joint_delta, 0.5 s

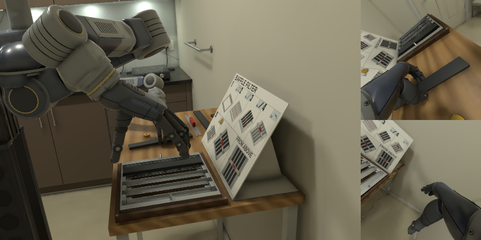R joints 7 113 76 104 -80 -110 -107, 330 -471 1137, 0 0 -100, 100 0 0, 96, tips 15 -12 123, 21 106 124, 4 106 125, -13 107 122, -28 104 102. L joints 69 60 -92 101 90 -72 -55, 402 177 881, 0 0 -100, -12 99 0, 29, tips 15 -23 125, 24 -67 126, 7 -67 125, -10 -41 59, -21 -40 54. Torso joints 586. Base. Camera 317 -968 1370, 14 93 -34, 98 -17 -7

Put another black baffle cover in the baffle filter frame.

R500500500499500500501500t500500500 L390574566561513488658485t501485497i499507498m500507498r500499498l500499498 B500500500
